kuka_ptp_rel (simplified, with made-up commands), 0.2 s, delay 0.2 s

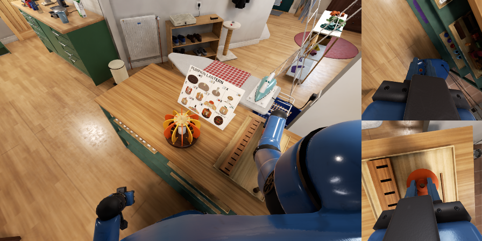R joints 52 34 49 -11 -63 5, 429 -730 925, 7 -37 -93, -82 -55 15, 29. L joints -10 -31 128 0 -74 0, 322 172 948, 37 -6 -93, -18 -98 0, 22. Torso joints 823. Base. Camera 101 -23 1741, 58 -18 -80, -30 -95 0

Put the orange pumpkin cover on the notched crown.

R: PTP_REL {A1 -4.51, A2 -4.42, A3 10.89, A4 -0.82, A5 -7.03, A6 3.69}
R: GRIP(0.2)
L: PTP_REL {A1 -0.12, A2 -0.02, A3 0.03, A4 -0.06, A5 0.00, A6 0.12}
